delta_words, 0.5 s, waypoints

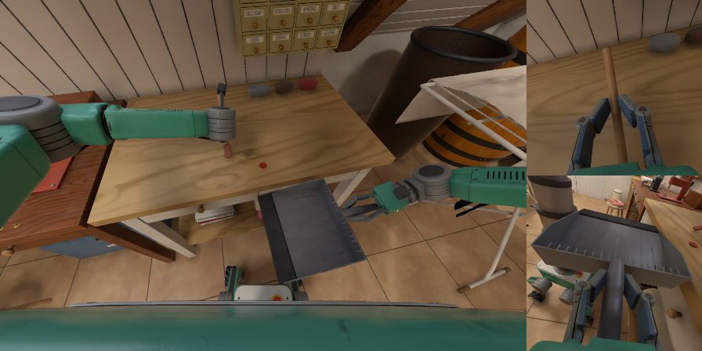R 248 478 200, -88 43 -21, -24 0 97, 22. L -151 394 546, -21 48 85, 97 0 24, 14. Base. Head 0 55. Camera 498, 0 82 57, 100 0 0

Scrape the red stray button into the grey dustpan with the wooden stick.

R left 31 down 36 near 1 tipaway 0 close 22 L left 1 down 1 away 1 tipaway 0 close 13 B500500500
